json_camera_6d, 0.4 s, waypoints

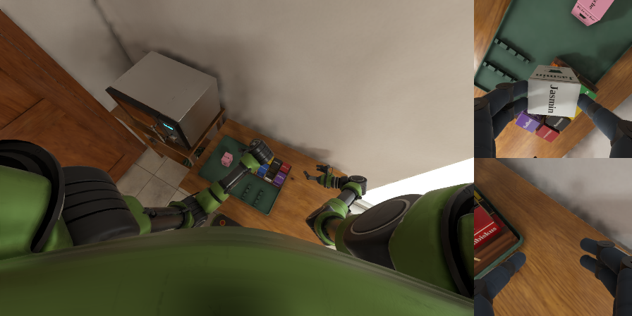R 437 73 966, -24 -34 91, 94 -31 13, 66, tips 0 -42 145, 12 41 146, -12 41 146. L 89 5 868, -1 40 91, 0 -91 40, 56, tips 0 37 145, 12 -36 146, -12 -36 147. Base. Head 5 66. Camera 1017, 0 -41 -91
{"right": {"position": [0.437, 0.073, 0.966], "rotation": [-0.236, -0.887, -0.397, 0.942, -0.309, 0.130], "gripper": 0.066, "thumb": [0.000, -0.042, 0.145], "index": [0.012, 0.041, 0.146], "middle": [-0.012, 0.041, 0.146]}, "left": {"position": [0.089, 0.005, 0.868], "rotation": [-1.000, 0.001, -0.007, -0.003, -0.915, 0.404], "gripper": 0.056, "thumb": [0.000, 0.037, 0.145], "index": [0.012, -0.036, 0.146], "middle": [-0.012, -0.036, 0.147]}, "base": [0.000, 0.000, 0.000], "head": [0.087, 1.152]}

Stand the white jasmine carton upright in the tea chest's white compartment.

{"right": {"position": [0.437, 0.073, 0.966], "rotation": [-0.236, -0.887, -0.397, 0.942, -0.309, 0.131], "gripper": 0.067, "thumb": [0.000, -0.042, 0.145], "index": [0.012, 0.041, 0.146], "middle": [-0.012, 0.040, 0.146]}, "left": {"position": [0.195, 0.035, 0.870], "rotation": [-0.884, -0.427, 0.193, 0.468, -0.805, 0.363], "gripper": 0.041, "thumb": [0.000, 0.032, 0.144], "index": [0.012, -0.033, 0.146], "middle": [-0.012, -0.033, 0.146]}, "base": [0.000, 0.000, 0.000], "head": [0.087, 1.151]}
